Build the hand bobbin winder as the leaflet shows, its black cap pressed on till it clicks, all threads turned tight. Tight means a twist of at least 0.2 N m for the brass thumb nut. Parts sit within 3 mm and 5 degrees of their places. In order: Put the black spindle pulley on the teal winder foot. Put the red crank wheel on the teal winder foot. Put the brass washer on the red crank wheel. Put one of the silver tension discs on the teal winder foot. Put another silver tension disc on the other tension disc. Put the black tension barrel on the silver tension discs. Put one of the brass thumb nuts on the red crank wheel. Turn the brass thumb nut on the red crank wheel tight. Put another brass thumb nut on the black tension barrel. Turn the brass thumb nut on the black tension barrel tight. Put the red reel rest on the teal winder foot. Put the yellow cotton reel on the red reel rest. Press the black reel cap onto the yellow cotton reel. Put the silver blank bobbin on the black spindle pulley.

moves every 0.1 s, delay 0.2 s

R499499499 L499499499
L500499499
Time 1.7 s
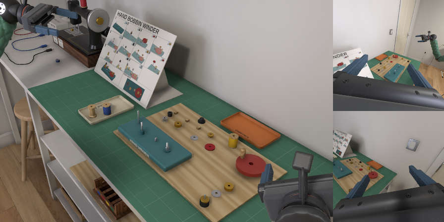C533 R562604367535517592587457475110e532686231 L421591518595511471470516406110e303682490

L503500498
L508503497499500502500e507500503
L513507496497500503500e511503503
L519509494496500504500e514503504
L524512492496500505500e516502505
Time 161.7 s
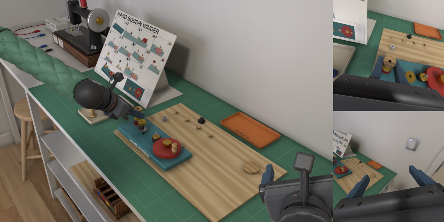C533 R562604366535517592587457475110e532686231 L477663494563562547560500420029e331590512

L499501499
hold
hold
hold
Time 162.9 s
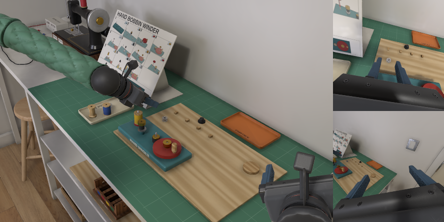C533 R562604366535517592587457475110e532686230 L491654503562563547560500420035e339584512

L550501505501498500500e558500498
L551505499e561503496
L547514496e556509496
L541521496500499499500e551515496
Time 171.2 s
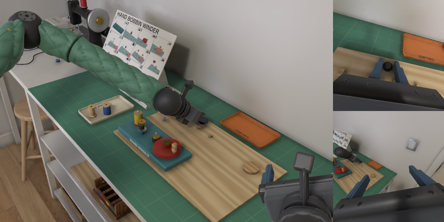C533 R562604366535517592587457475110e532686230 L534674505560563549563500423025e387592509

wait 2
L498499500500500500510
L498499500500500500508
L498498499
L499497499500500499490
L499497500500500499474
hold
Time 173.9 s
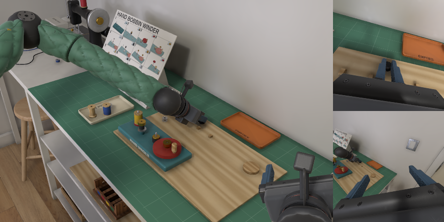C533 R562604366535517592587457475110e532686231 L533673505560563549563500423015e386591509

L466461493e473482501
L462465493500499500500e467485502
L456475492e464489502
L452483491500499500500e462493502
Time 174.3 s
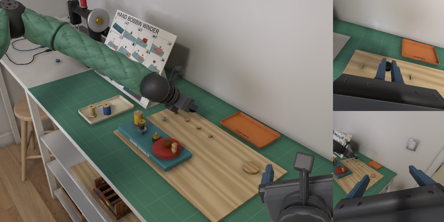C533 R562604366535517592587457475110e532686230 L523658503560562550564500423015e375583510

L449491490500498501500e460499503
L449497490e462503502
L450502490e461506502
L453503491500499500500e463508501
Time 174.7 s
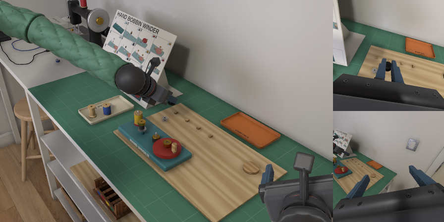C533 R562604366535517592587457475110e532686230 L504650499559562551565500424015e357579511

L460504493e470509500
L467504494499499500500e475508500
L476503495
L483503496
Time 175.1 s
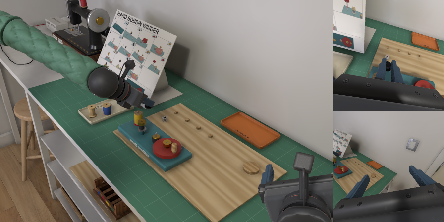C533 R562604366535517592587457475110e532686230 L485651496559562552566500425015e340581511

L490502499
hold
hold
hold
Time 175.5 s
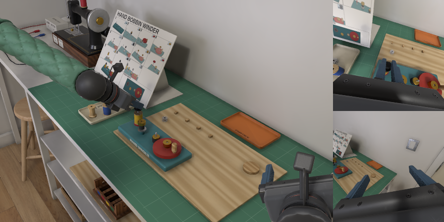C533 R562604366535517592587457475110e532686230 L477653494558563552566500425015e333584511

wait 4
L500499501
L500501501
L500503500
L499503500
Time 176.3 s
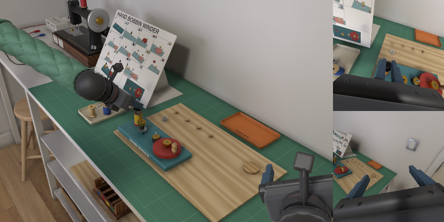C533 R562604366535517592587457475110e532686231 L477653495558563552566500425015e333584511

L499503500
L499503500
L499503500
L499502500
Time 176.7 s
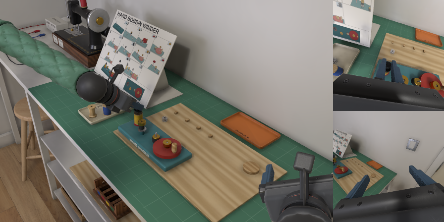C533 R562604366535517592587457475110e532686230 L478655495558563552566500425015e333585512

hold
hold
hold
L499501499
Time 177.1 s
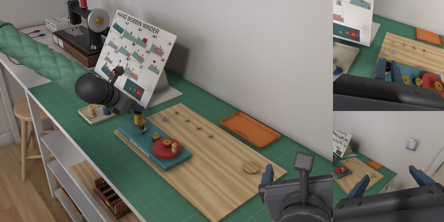C533 R562604366535517592587457475110e532686231 L478656495558563552566500425015e334585512

L499503499e507499500
L499504500
L499505500500500500500
L499506500
hold
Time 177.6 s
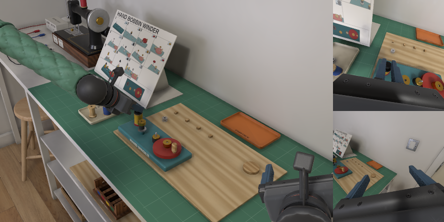C533 R562604366535517592587457475110e532686231 L478656495559562552566500425015e334585512

L499504499
L499502499
L499499499
L499498499
L499497499
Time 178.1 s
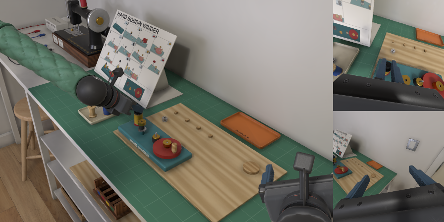C533 R562604366535517592587457475110e532686231 L478657495559562553567500425015e334585512

hold
hold
L499498499
hold
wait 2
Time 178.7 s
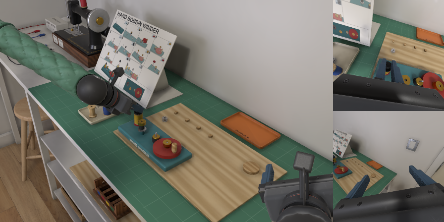C533 R562604366535517592587457475110e532686230 L478657495558563552567500425015e334585512

L499498499500500500514
hold
hold
hold
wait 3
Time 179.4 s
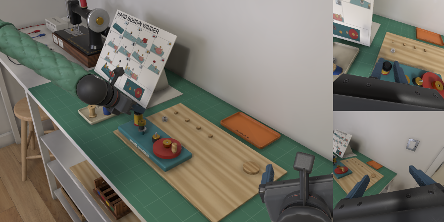C533 R562604366535517592587457475110e532686230 L478656494558563552567500425029e334585512

L508494505500499500500
L517490511500498500500
L523492514499492501500e534491501
L524496515499485501503e548490500
L524499514499482501500e553491499
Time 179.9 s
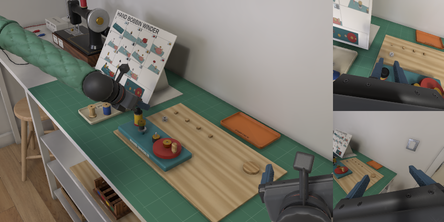C533 R562604366535517592587457475110e532686230 L483654498556563553569500427029e338584512

L521503513498481501505
L517508512498481501500
L515512511498481501500
L512515509498481501500e545508497
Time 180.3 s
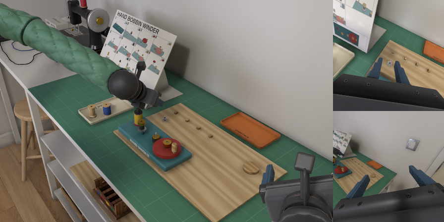C533 R562604366535517592587457475110e532686231 L493655503540566564585500447034e356580511

L509519507498482501500e543509496
L506519505499484500500e535511497
L503519503499487500500e528513498
L501516502499492500500
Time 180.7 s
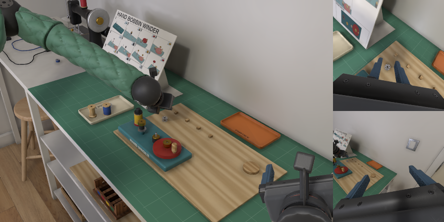C533 R562604366535517592587457475110e532686231 L498663507521568570596500472034e373582510

L500512501499495500500
L499506500
L499501500
hold
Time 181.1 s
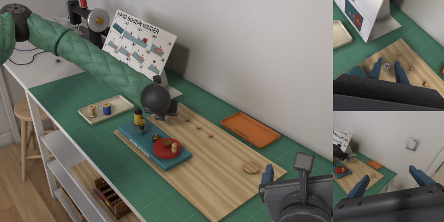C533 R562604366535517592587457475110e532686231 L499670508512569571599500483034e381587509

hold
L499505500
L499510500
L499512500
L499509500
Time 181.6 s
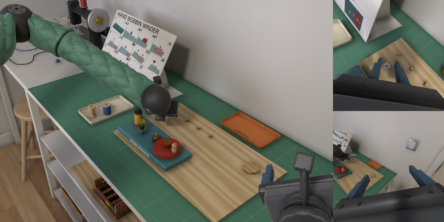C533 R562604366535517592587457475110e532686230 L499671508512569571599500483034e381587510

L499505500
hold
hold
L499500500500500500476
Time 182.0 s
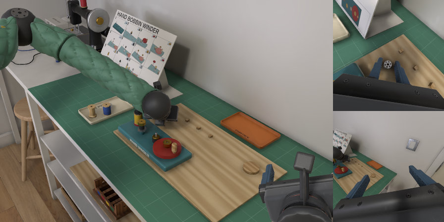C533 R562604366535517592587457475110e532686230 L499675508512569571599500483034e382590510

hold
hold
hold
hold
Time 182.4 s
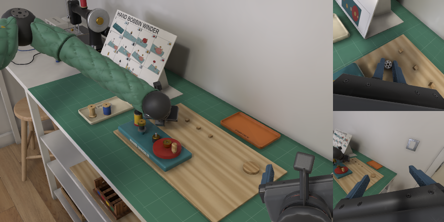C533 R562604366535517592587457475110e532686231 L499675508512569571599500483020e382590510

hold
L503489494500504500500e504494498
L507478488500508500500e502488497
L510466482500513500500e497484497
L511465478500517500500e493485498
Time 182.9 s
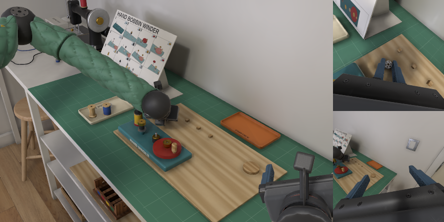C533 R562604367535517592587457475110e532686231 L501672506515569571598500479019e382589510

L511466474500519499500e492484498
L507474470500519500500
L501484466500520500500
L494494464499520500500
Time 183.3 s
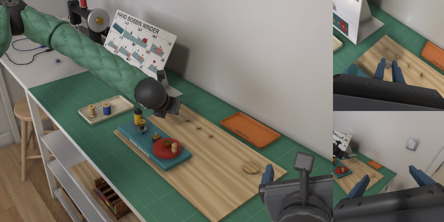C533 R562604366535517592587457475110e532686230 L505659496532569565590500456019e379581509

L485499463499520500500e481501503
L479501466499518500500e477502504
L477502468500516499500e478504504
L479504473500513500500e482505504
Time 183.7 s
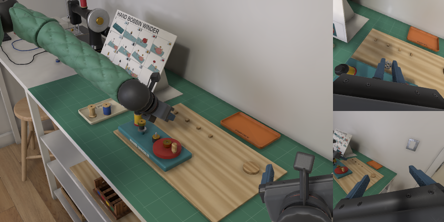C533 R562604367535517592587457475110e532686231 L502657481549569554574501432019e371579509

L484505480499509500500e489505502
L488504485499506500500
L493502492
L497500498500501500500
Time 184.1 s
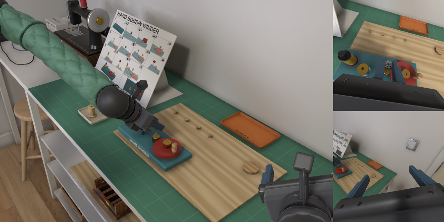C533 R562604366535517592587457475110e532686231 L494659471557569544561500421019e363580511

L498499500
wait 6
L499500500
L498501500
L498503500
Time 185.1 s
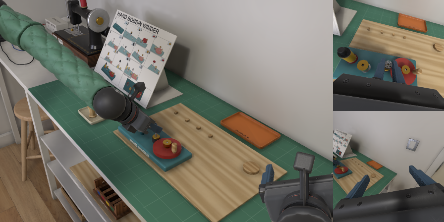C533 R562604366535517592587457475110e532686231 L493659470558569543560500420019e361581511

L498504500
L499504500
L499504500
L499504500
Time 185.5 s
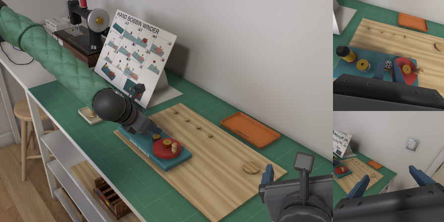C533 R562604366535517592587457475110e532686231 L493661470558569543560500420019e361582511

L499504500
L499504500
L498504500
L498503500e505501500
